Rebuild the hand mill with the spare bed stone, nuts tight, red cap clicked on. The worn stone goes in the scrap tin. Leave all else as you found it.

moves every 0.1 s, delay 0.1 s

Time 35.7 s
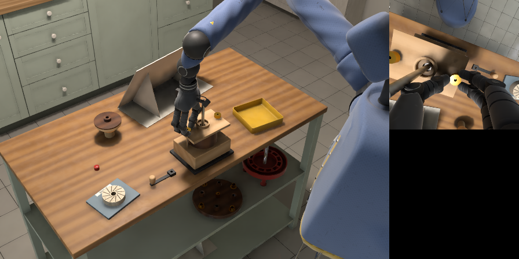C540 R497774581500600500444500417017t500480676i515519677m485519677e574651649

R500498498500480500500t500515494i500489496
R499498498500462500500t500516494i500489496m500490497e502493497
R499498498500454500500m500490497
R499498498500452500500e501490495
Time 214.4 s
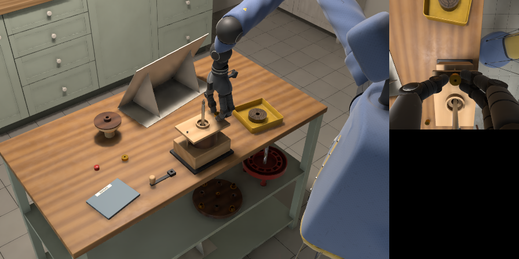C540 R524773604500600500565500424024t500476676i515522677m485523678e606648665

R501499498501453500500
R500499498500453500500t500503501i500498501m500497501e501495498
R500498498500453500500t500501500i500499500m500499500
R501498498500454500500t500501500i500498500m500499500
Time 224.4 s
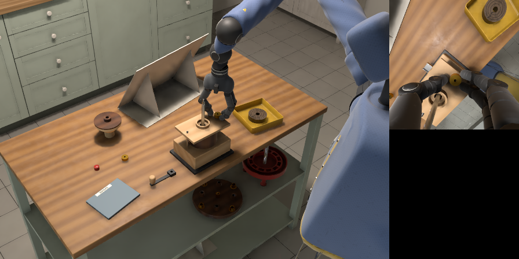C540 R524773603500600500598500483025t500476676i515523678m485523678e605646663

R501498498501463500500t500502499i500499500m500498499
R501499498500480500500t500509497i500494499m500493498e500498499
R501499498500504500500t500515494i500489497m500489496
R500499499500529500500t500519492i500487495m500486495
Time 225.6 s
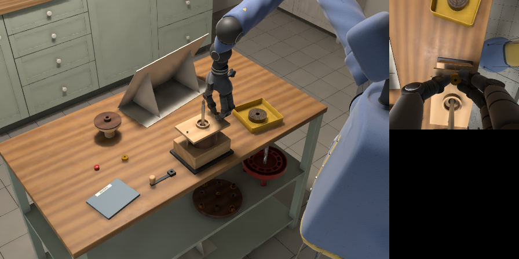C540 R524773604500600500561500420014t500481675i515517677m485517677e606649665

R501499498500547500500i500496499e502508505
R501499498500547500500
R501499498500548500500m500494498e501507504
R501499498500540500500t500505498i500498499m500497499
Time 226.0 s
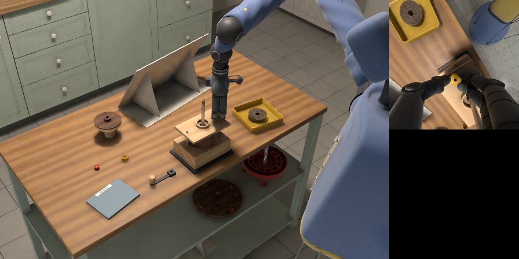C540 R525773604500600500493500400014t500481676i515517677m485518677e606651666

R500499498500523501500t500501500i500499500m500499500
R500499498500501500500t500499500i500501500m500501500
R499499498500476500500t500498500i500503500m500503500e500498499
R499500498500458500500t500498500
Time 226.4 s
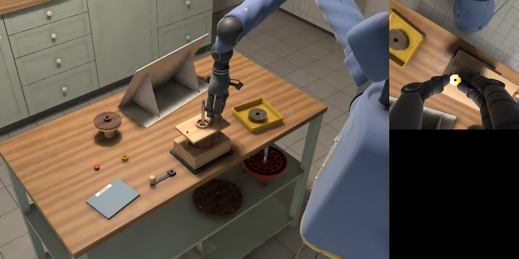C540 R525773604500600500459500409016t500480676i515518677m485518678e606653667

R499499499501452500500e501496498
R500498499501452500500t500500499
R500498498500453500500e501496498
R500498498500453500500
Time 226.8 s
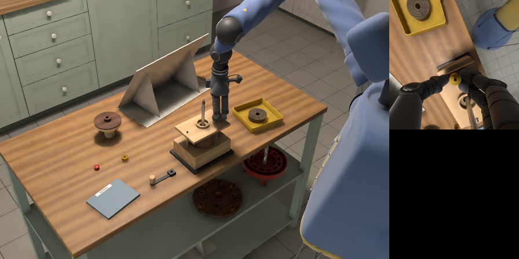C540 R524773604500600500525500403021t500478676i515521677m485521677e606650666

R500498498500453500500m500501500e501495498
R500499498501453500500t500499501i500501500
R500499498501452500500m500501500e500496498
R500499498500452500500m500501500
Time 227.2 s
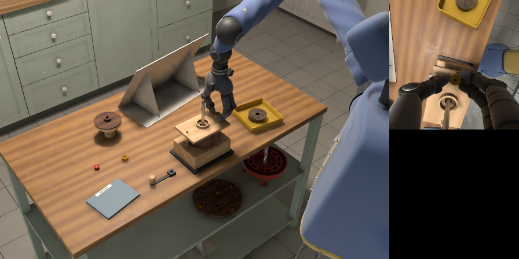C540 R524773603500600500582500443021t500477675i515521677m485521677e605647664

R500498498500453500500t500499501i500502501e502496498
R500498498500453500500t500504499i500498500m500497500
R501498497500458500500t500503501i500497501e500495497
R501499498500473500500t500507498i500496499m500496499
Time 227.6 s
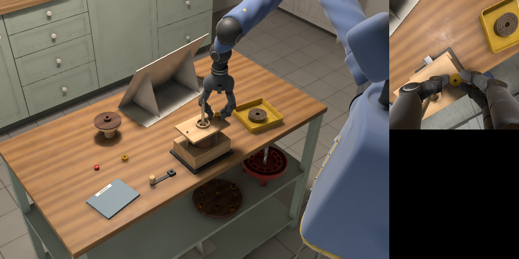C540 R524773603500600500599500511023t500477676i515522678m485522678e605645663

R500499498500493500500t500513495i500491497m500491497
R500499499500519500500t500517492i500488495m500488495
R501498500500539500500t500511495i500493497m500492497e502508505
R501498500500547501500t500512496i500492498m500491498
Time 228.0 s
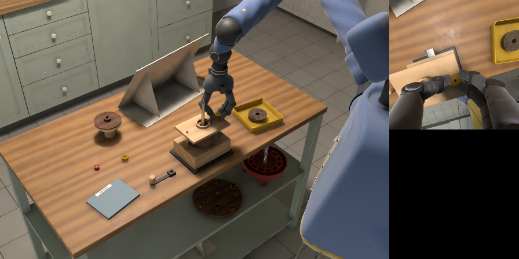C540 R524773603500600500598500522014t500481675i515518677m485518677e605645662

R501498499500548501500t500513495m500490497e502507505
R501498499500548500500i500492498
R501498499500548500500t500512496i500493498m500492497
R501498499500548500500t500510497i500495498m500493498e501508504
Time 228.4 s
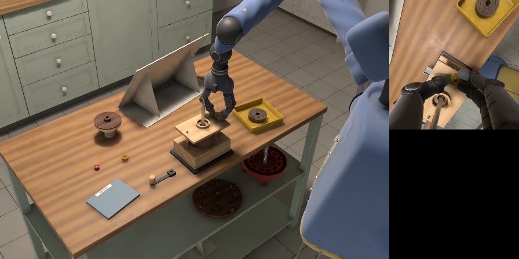C540 R524773603500600500588500453014t500481676i515517677m485518677e606647664

R501499499500547500500t500508497i500496498m500494498
R501499498500547500500t500506498i500498499m500496499e501507504
R501499498500548500500t500504498i500499499m500498499
R501499498500548500500t500503499i500499500e501507504
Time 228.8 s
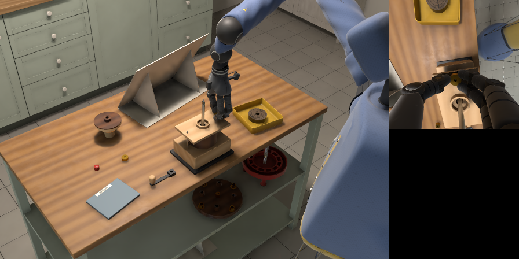C540 R525773604500600500536500407014t500481676i515518677m485518677e606650666

R501499498500547500500
R501498498500544500500i500499500e502507504
R500499498500531500500t500501500m500499500
R500499498500515500500t500499500i500501500m500501500
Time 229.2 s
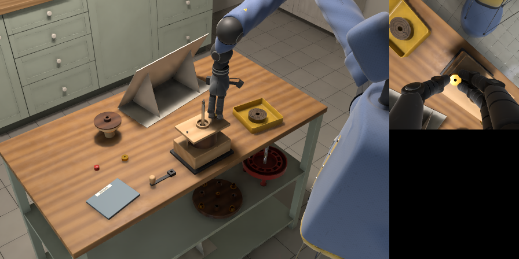C540 R525773604500600500467500406016t500480676i515518677m485518677e606652667

R500499498500505500500t500498500i500502500m500502500
Rt500498500i500503500m500503500
hold
hold
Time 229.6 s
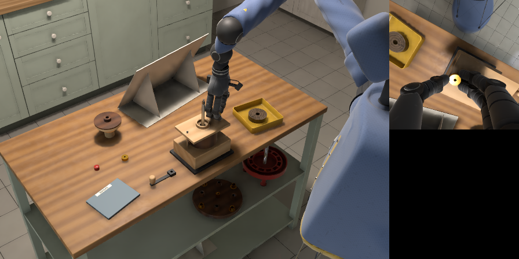C540 R525773604500600500454500411020t500478677i515520677m485520677e606653667

R500498499500480500500
R500498499500460500500e502496499
R500499499500453500500t500498500i500501500m500501500
R500499498501453500500i500502501e500495498
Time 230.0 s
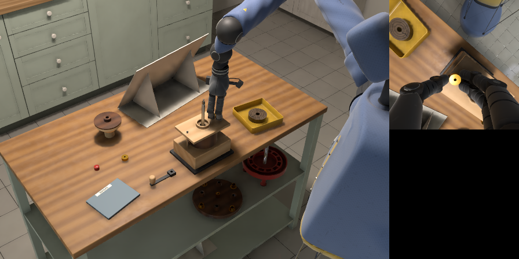C540 R525773604500600500482500402022t500477677i515521677m485522677e606652667

R499499498501452500500m500502501
R499498498500452500500e502496499
R500498498500453500500i500501500
R500498498500453500500e502495498
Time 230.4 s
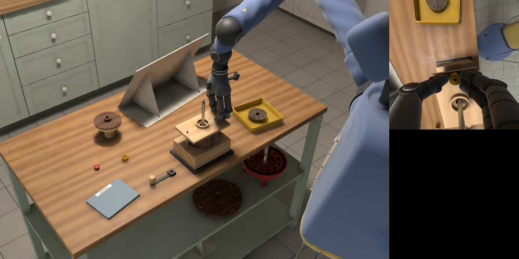C540 R524774603500600500551500414025t500475677i515523678m485523678e605649665

R500499498500453500500
R500499498500452500500e501496498
R500498498501452500500t500504500i500496500m500496500
R500498498501453500500t500505499i500496499m500496499e501495499
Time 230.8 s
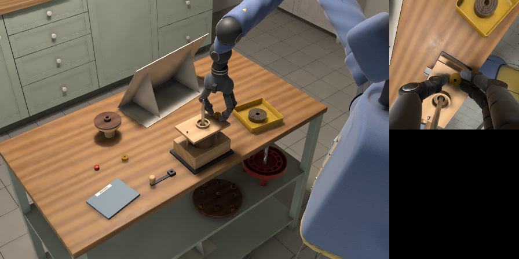C540 R524774603500600500595500469026t500475677i515523678m485523678e605647664

R501499497500454500500t500503500i500497500m500496500
R501499498500466500500t500505498i500496499m500495498
R501499498500484500500t500512496i500492497m500491497e502499500
R501498499500510500500t500515494i500489496m500489496
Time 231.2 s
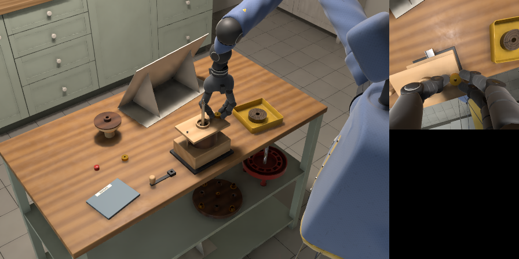C540 R524773603500600500595500531018t500479676i515520678m485519678e605645662

R501498499500533500500t500513495i500492497m500491497e502505504
R501498499500545501500i500493498
R501498499500548501500t500510497i500495499m500493498e502509506
R501498499500548500500t500508497i500496499m500494498
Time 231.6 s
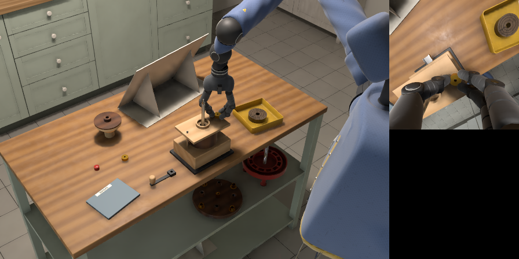C540 R524774603500600500600500494014t500481676i515517677m485518677e606646663

R501498499500548500500t500507497i500497499m500495498e500507504
R501499499500548500500t500506498i500498500m500497499
R501498499500548500500t500505499i500499500e502508505
R501498499500547500500t500504499
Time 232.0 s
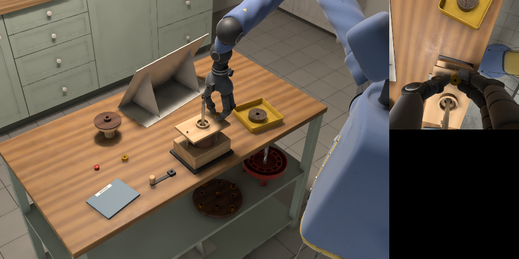C540 R524774604500600500571500430015t500480676i515517677m485518677e606648665

R501499498500547500500m500497499e502507505
R501499498499548500500t500502499i500501500m500499500
R501499498500548500500e502507505
R501499498500547500500t500501499
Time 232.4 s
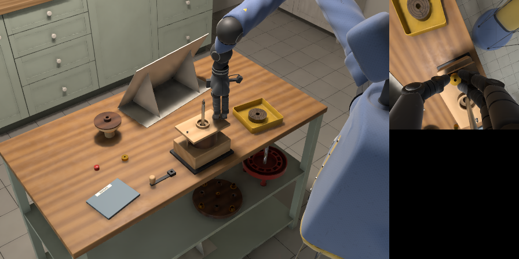C540 R525773604500600500507500400016t500480677i515518677m485518678e606651666

R500499498500536500500t500501500m500499500
R500499498500520500500t500501500i500499500m500500499e501504503
R500499499500496500500t500499500i500501500m500502500
R500499499500471500500t500497500i500502500m500503500e502497499
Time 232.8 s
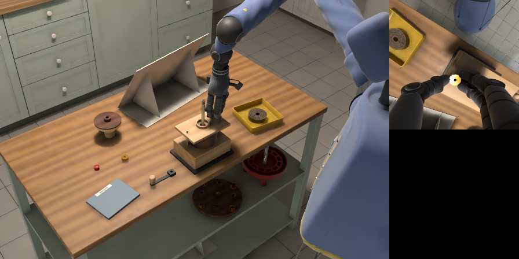C540 R525773604500600500457500410017t500479677i515519678m485519678e606653667

R499499499500457500500t500497500i500503500m500504500
R499498498501453500500m500502500
R500498498501452500500i500502500m500501500e500495498
R500498498500452500500t500499500i500502500m500501500
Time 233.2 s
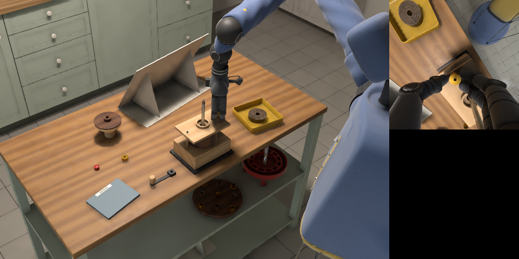C540 R524774604500600500510500401023t500476677i515521678m485522678e605651666

R500498498500453500500e502496499
R500499498500453500500
R500499498501452500500e501495498
R500499498501452500500
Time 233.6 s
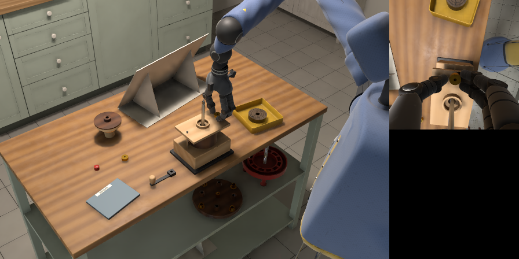C540 R524773603500600500573500432025t500475677i515523678m485523678e605648665

R500498498500453500500t500502500e501495498
R500498498500453500500t500502499
R500498498500453500500t500507498i500496499m500496499e501495498
R501499498500460500500t500501499i500499500m500499500
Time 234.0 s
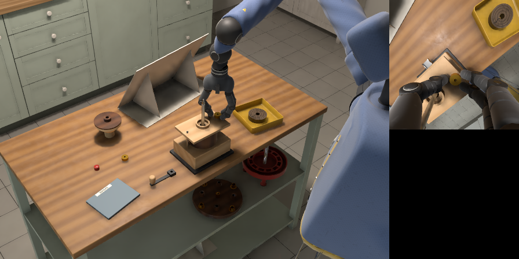C540 R524773603500600500600500497024t500476677i515523678m485523678e605646663

R501499498500476500500t500507498i500495499m500495499
R501499498500499500500t500514495i500490497m500490497
R501499499500525500500t500519492i500486495m500487495e502504503
R501499499500542500500i500489496
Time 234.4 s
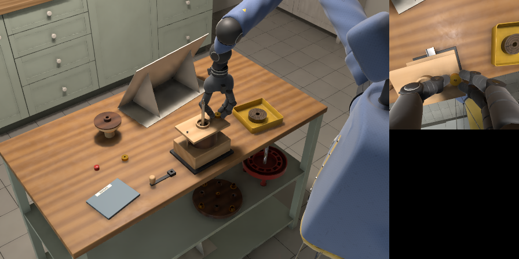C540 R524773603500600500594500534018t500480675i515520677m485520677e605644662

R501498499500548500500t500518493i500489497m500488496e502508505
R501498499500548500500t500517493
R502498499500549500500e501508505
R502499499500549500500t500515494i500491497m500490497
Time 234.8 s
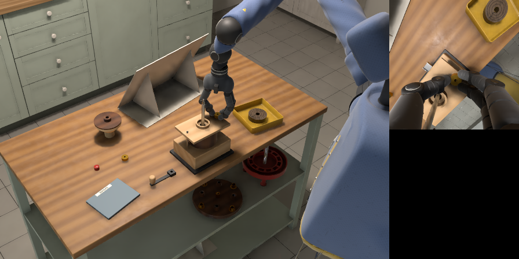C540 R524774603500600500594500467013t500482675i515517677m485518677e605647664

R501499498500548500500t500513495i500493497m500491497e501508505
R501499498500548500500t500512496i500494498m500492498
R501499498500549500500t500511496i500495498m500493498e502508505
R501499498500549500500t500510496m500494498
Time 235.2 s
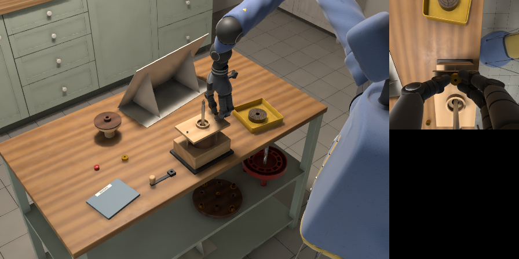C540 R524774604500600500550500413014t500481676i515517677m485518677e606649665

R501499498500549500500t500509497i500497499m500495498e502508505
R501499498500549501500t500508497m500496498
R501499498500543501500t500505498i500498499m500497499e501508504
R500499498500528500500t500501500i500499500m500499500
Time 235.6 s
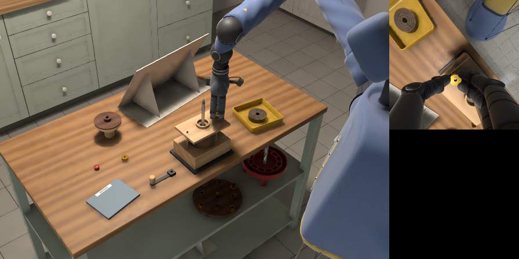C540 R525773604500600500480500402014t500481676i515518677m485518677e606652667

R499499498500508500500t500499500i500501500m500501500
R499499498500482500500t500498500i500502500m500502500
R499499498500462500500t500498500i500503500m500503500e501497499
R499499498500454500500m500502500
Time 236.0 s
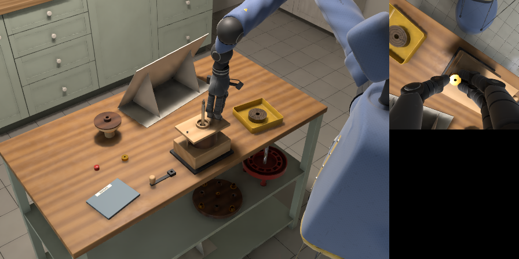C540 R525773604500600500469500405018t500479676i515519677m485520677e606653667

R499498498501453500500e501495498
R500499499501454500500t500500499
R500498498501454500500e501496498
R500498498500452500500
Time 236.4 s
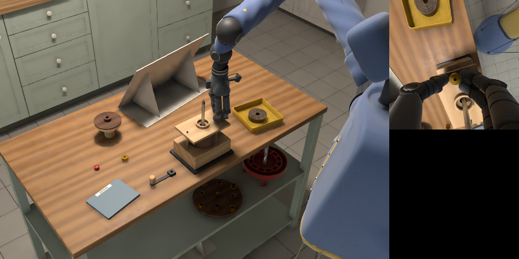C540 R524774603500600500537500407021t500478676i515521677m485521677e605650666

R500498498500451500500t500501501i500499501m500499501e501495498
R500499498500451500500t500502500i500499500m500499500
R500499498501454500500t500509497i500493498m500493498e500495497
R500499498501470500500t500517493i500486495m500486495
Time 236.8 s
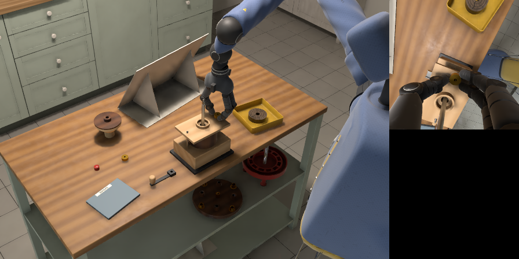C540 R524773603500600500589500455020t500478676i515521678m485521678e605647664

R500498498500488500500t500519492i500486495m500485495
hold
Rt500517493
Rt500515494i500489496m500488496
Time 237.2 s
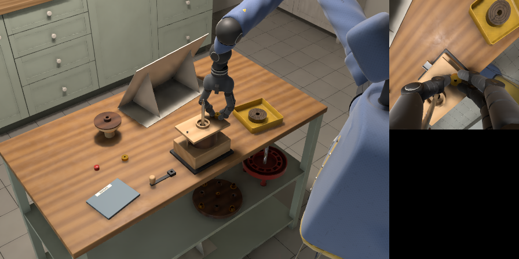C540 R524774603500600500598500481013t500482675i515517676m485517677e605646663

Rt500514494m500489496
R501498498500499500500t500513495i500491497m500490497
R501498498500496500500
R501498499500505500500t500512496i500492498m500491497
R501498499500526500500t500511496m500492497e501504503
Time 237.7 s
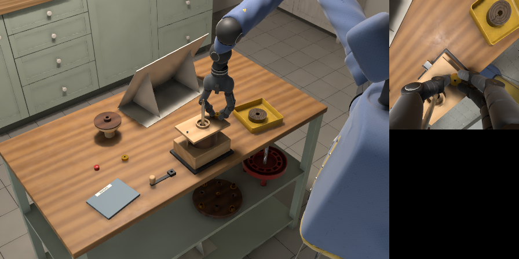C540 R524774603500600500599500484013t500481675i515517677m485517677e605646663

R501498499500542500500i500494498
R501499499500548500500t500509497i500495498m500494498e501508505
R501499499500549500500t500508497i500496498m500495498
R501499499500548500500t500507498i500497499e501508504
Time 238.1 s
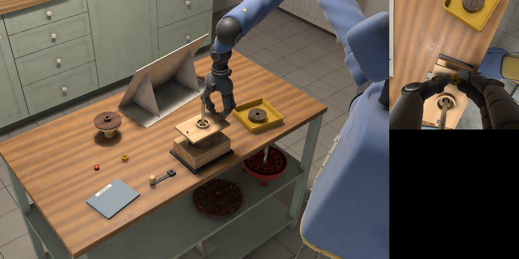C540 R524774604500600500577500436014t500481675i515517677m485518677e606648665

R501499499500547500500t500506498m500496499
R501498498500547500500e501507504
R501499498500547500500i500497499
R500499498500547500500t500505498e501507504
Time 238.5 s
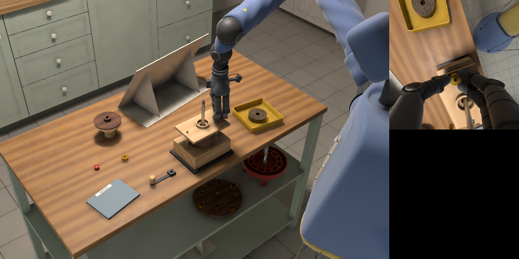C540 R525774604500600500516500401014t500481676i515517677m485518677e606651666

R500499498500542500500i500498499m500497498
R500499498500525500500t500504498
Rm500497499
Rt500506498i500497499m500496499
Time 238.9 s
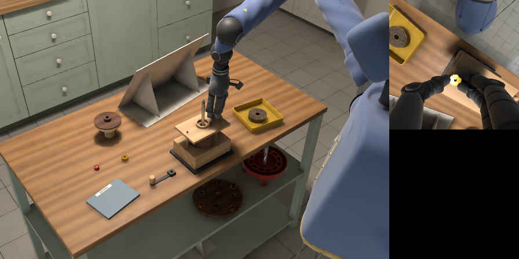C540 R525774604500600500460500408015t500481676i515517677m485518677e606653667

Rt500510496i500494498m500493498
Rt500508497i500495498m500494498
R499498498t500502499i500499499m500499499
R499497498t500499500i500501500m500502500
Rt500497500i500503500m500503500
R500497499i500503500m500503500
R500497499
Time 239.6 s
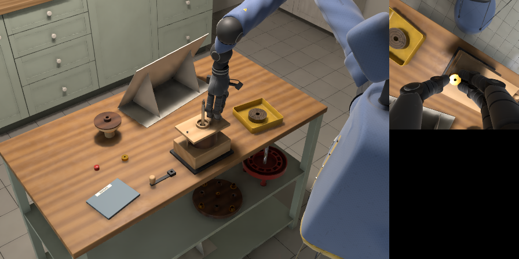C540 R525773604500600500459500409018t500479676i515519677m485519677e606653667

R500494499t500498500i500503500m500503500
R501482498i500502500
R501468498t500497501i500503501m500503501e511485497
R501458498i500503501e514479494
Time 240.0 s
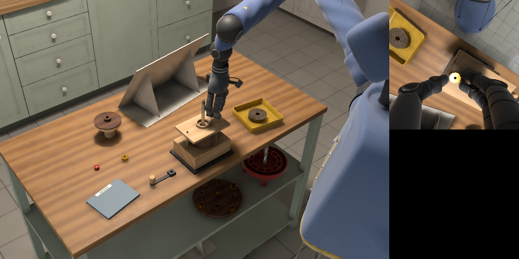C540 R525770604500600500459500409023t500476676i515522677m485522677e607651667

R499452498500499500500t500498501m500502501e515477492
R495445497500495500500t500498500e513475489
R489441496501491500500i500501500e507468482
R476448492501489499500t500499500m500501500e495459470
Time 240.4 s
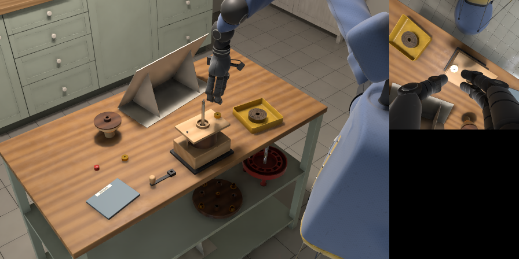C540 R524750603499600500462499407028t500474676i515524678m485524678e613641663

R462462488500488499500e479464466
R450485485500486499500e462483471
R444506484501484500500e450499476
R443523485501482501500e446508478
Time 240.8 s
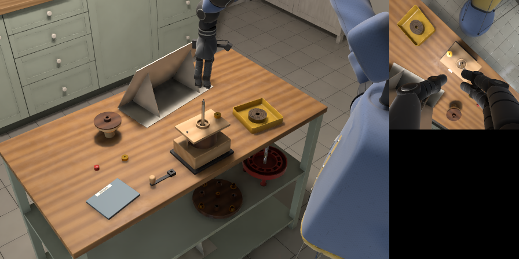C540 R509734599500600500480500402030t500473676i515525678m485525678e605626649

R446531485500482501500e448513480
R453534486500483501500
R458534487501483502500
R458537487501483502500e456529488
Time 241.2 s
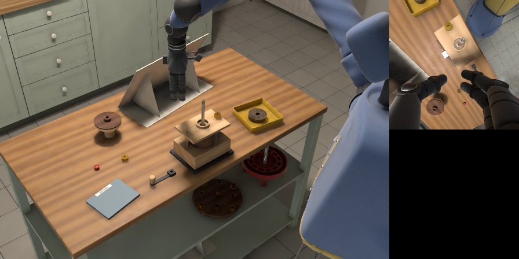C540 R485746594501600500506500400030t500473676i515525678m485525678e582630639

R456541486500482501500e453532485
R454545486500481501500e454530480
R454546487500481502500e456529477
R456547487501483502500
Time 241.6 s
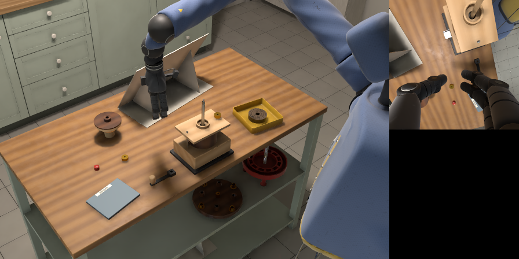C540 R466763588501600500533499406030t500473676i515525678m485525678e561641631

R457548487501484502500
R459548488501486502500
R461547489500488502500
R468539491500491501500
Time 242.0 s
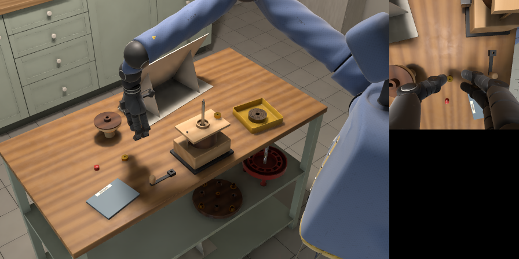C540 R447784583501600500555499416030t500473676i515525678m485525678e543655619

R477529493501494501500
R488516495501497502500
R497506498
hold
